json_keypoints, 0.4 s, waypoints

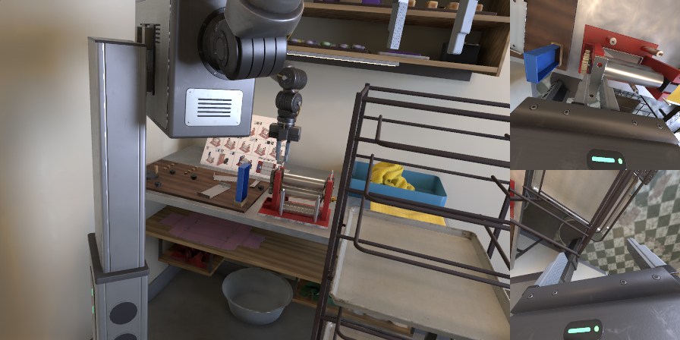R 300 -415 1450, 0 0 -100, 0 -100 0, 110. L 501 265 1035, 1 0 -100, 75 -66 0, 19. Base. Camera -226 -862 1423, 46 83 -32, 89 -45 10
{"right": {"points": [300.4, -414.7, 1570.2, 300.4, -349.7, 1450.2, 300.4, -479.7, 1450.2]}, "left": {"points": [499.8, 265.1, 1154.7, 515.3, 252.1, 1034.8, 486.0, 278.2, 1034.7]}, "base": [0.0, 0.0, 0.000]}

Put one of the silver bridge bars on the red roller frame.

{"right": {"points": [300.2, -414.1, 1570.4, 300.2, -349.0, 1450.4, 300.2, -479.0, 1450.4]}, "left": {"points": [500.0, 265.4, 1148.0, 508.3, 258.9, 1028.1, 493.3, 272.2, 1028.0]}, "base": [0.0, 0.1, 0.000]}
